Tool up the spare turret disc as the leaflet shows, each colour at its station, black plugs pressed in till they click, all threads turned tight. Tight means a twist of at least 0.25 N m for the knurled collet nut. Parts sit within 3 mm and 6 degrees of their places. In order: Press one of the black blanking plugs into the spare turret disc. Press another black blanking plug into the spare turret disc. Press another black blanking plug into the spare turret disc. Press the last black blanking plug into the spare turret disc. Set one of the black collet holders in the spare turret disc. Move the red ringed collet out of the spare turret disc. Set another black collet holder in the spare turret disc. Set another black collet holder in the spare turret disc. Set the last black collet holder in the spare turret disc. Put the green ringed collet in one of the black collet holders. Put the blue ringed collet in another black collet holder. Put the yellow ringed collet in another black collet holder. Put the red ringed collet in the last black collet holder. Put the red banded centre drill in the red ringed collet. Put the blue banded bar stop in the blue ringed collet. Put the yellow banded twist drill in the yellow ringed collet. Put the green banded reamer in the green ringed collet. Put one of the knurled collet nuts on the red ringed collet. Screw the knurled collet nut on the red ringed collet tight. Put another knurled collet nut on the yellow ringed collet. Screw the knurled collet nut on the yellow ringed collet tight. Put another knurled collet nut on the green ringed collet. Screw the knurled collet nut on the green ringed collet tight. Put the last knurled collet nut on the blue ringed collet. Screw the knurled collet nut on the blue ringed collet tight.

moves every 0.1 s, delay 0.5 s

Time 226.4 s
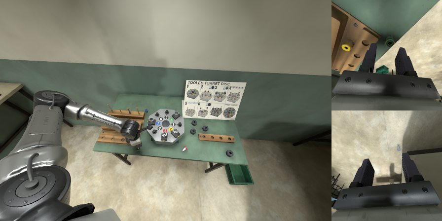C553 R603596198500600500600500497061e601569119 L453676311500600500541500409041e381592322 E540554

hold
L500504500
L500509500
L499514499
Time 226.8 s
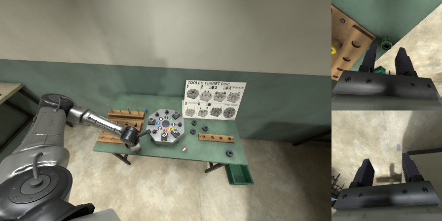C553 R603596198500600500600500497061e601569119 L452680309500600500543500410041e382594322 E540554

L499516499
L500513500
L500507500
L500503500
hold
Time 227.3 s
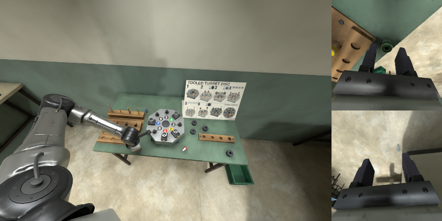C553 R603596198500600500600500497061e601569119 L452684309500600500543500410041e383596322 E540554

hold
L500500500500500500460
hold
hold
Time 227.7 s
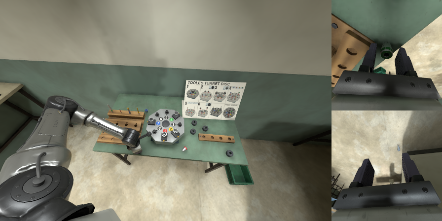C553 R603596198500600500600500497061e601569119 L451688309500600500543500410041e384598322 E540554

hold
hold
hold
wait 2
L501492500
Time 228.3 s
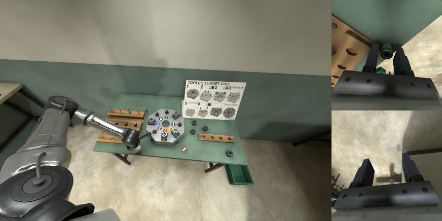C553 R603596198500600500600500497061e601569119 L451688309500600500543500410025e384598322 E540554

L502482501
L505468505
L510457509
L518454516
L526458522
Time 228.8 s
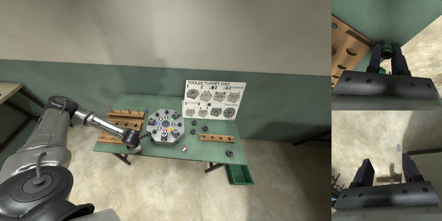C553 R603596198500600500600500497061e601569119 L452687309500600500543500410025e383597322 E540554

L534466528
L539473532e529499517
L542478535e534500518
L543482536e537502517
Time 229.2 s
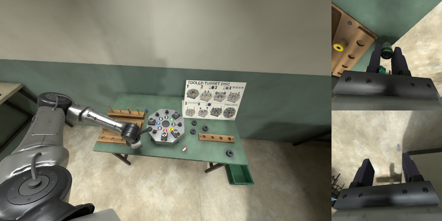C553 R603596198500600500600500497061e601569119 L456670313500600500543500410025e382591323 E540554

L543486536e540502516
L544487536
L544487536
L543487536
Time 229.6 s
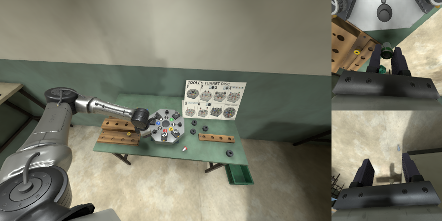C553 R603596198500600500600500497061e601569119 L472657326500600500543500410025e393590329 E540554

L544487537
L543489536
L540496533
L534505529e541501501
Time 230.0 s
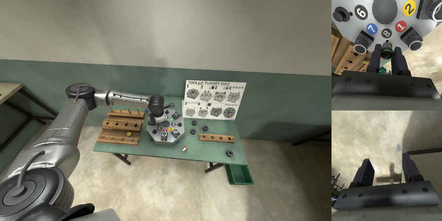C553 R603596198500600500600500497061e601569119 L491651342500600500543500410025e411591336 E540554

L523510520
L512511511
L503508504
L500504501
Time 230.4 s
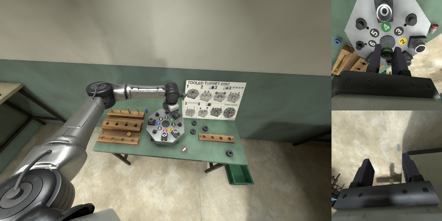C553 R603596198500600500600500497061e601569119 L509647357500600499543499410025e431592338 E540554

hold
hold
L500502500
L500504500
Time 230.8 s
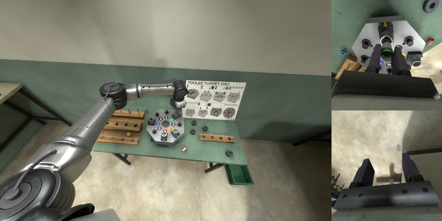C554 R605594198500600500600500496061e603568119 L520650364500600500542500409025e443591340 E540554

L500507500
L500509500500500501500
L500511500
L500513500
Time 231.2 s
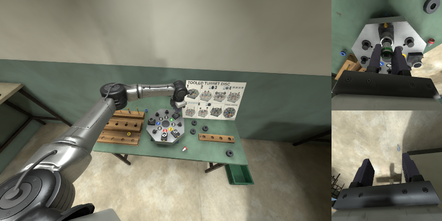C553 R603596198500600500600500497061e601569119 L516652363500600500543500410025e439593338 E540554

L499513500
L499511500
L500506500
hold
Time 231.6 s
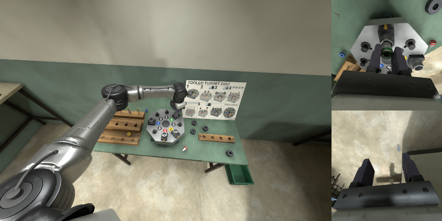C553 R603596198500600500600500497061e601569119 L516655363499600500543500410025e440595337 E540554

hold
L500501500500500500510
L500501500500500500509
hold
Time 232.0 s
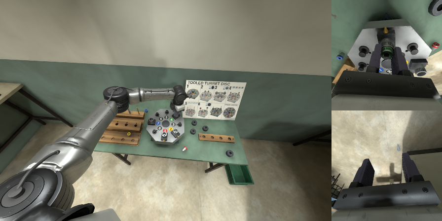C553 R603596198500600500600500497061e601569119 L516660363499600500543500410025e441597337 E540554

hold
L500499500
L499492501
L496484502500499500508
L486480506500496500500
L475482511500492499500
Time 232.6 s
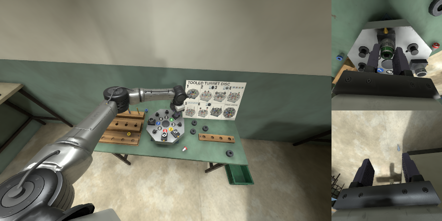C553 R603596198500600500600500497061e601569119 L516660363499600500543500410033e441597337 E540554

L462495517500488499500e468492502
L453509520500486500500
L449518521500485500500
L450521521500485500500
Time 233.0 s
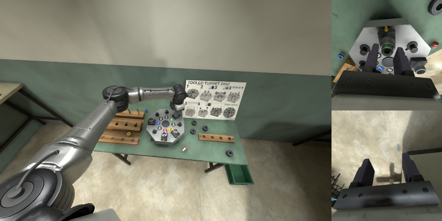C553 R603596198500600500600500497061e601569119 L515656364499600500544500410034e438595338 E540554

L450522521500485500500
L450522522500484500500
L450522521500484500500
L452523520500485500500e480501495
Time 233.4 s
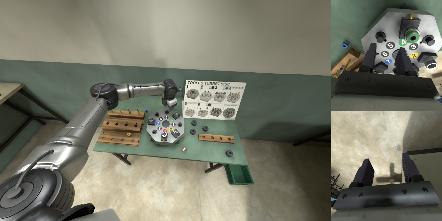C554 R605595198500600500600500496061e603568119 L501654372500600500559500419042e426592339 E540554

L458527518500486500500
L466529516501488500500
L478526509501492500500
L489519504500496500500
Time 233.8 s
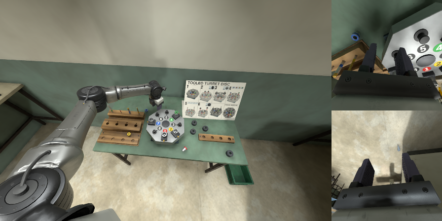C553 R603596198500600500600500497061e601569119 L475665381500600500577500436042e410596334 E540554

L497509502
hold
L500500500
hold
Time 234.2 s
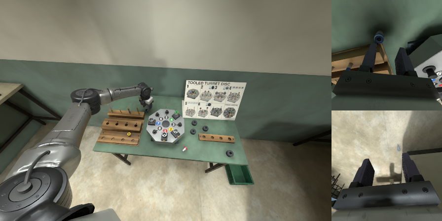C554 R605594198500600500600500496061e603568119 L462675389500600500587500451042e411597334 E540554

hold
L500504500
L500509500
L501514500
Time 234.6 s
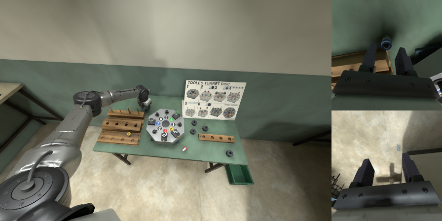C553 R603596198500600500600500497061e601569119 L457680388500600500589500454042e408600332 E540554

L501516500
L500513500
L500507499
L499503500
hold
